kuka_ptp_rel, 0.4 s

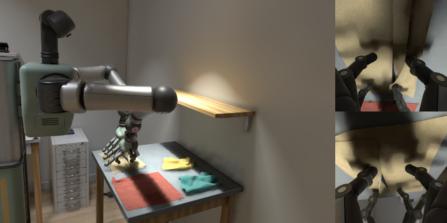R joints 93 24 -113 120 -47 -8 0, 384 28 27, -3 37 -93, -100 -1 2, 48, tips 0 -34 145, 23 103 129, 0 32 147, -23 101 130. L joints 99 35 -116 124 -64 -3 -4, 399 129 31, -3 -8 -100, 100 1 -3, 48, tips 0 34 145, 23 -103 129, 0 -32 146, -23 -100 131. Torso joints 698. Base. Camera 72 -1086 560, 42 88 -22, 91 -42 7

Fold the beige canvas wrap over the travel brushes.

L: PTP_REL {A1 -0.15, A2 0.10, A3 0.15, A4 1.81, A5 -0.24, A6 -0.86, A7 1.56}
L: GRIP(49.0)
